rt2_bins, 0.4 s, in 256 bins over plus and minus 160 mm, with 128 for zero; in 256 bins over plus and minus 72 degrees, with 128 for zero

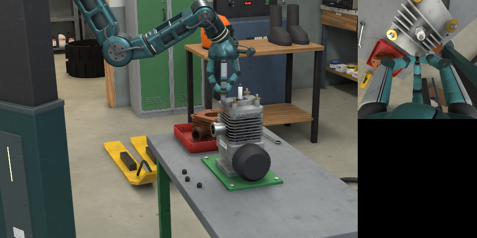R 358 -357 259, 0 1 -100, -88 47 1, 10, tips 0 -14 150, 11 7 151, -12 7 151. Base. Camera -1030 -1163 664, 78 55 -30, 57 -82 -3

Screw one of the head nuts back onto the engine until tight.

0 128 129 128 128 128 185 234 128 125 129 131 130 130 126 129 129 128 128 128
